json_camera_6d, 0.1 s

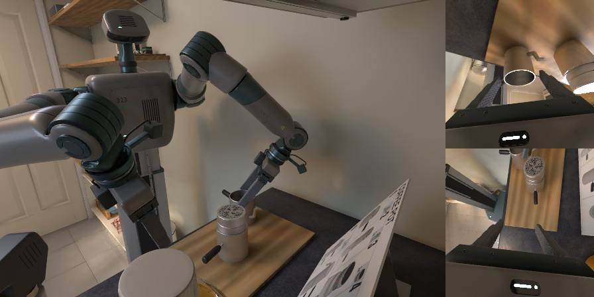R -147 155 512, 11 71 70, 65 48 -59, 90. L 67 157 834, -54 76 36, -18 31 -93, 108. Camera 509, -5 -95 -31
{"right": {"position": [-0.147, 0.155, 0.512], "rotation": [0.750, -0.522, 0.407, 0.652, 0.479, -0.588], "gripper": 0.090}, "left": {"position": [0.067, 0.157, 0.834], "rotation": [0.819, 0.572, 0.033, -0.181, 0.314, -0.932], "gripper": 0.108}}

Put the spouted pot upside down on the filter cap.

{"right": {"position": [-0.147, 0.154, 0.512], "rotation": [0.749, -0.523, 0.407, 0.653, 0.479, -0.587], "gripper": 0.090}, "left": {"position": [0.067, 0.170, 0.839], "rotation": [0.821, 0.570, 0.032, -0.180, 0.313, -0.933], "gripper": 0.108}}
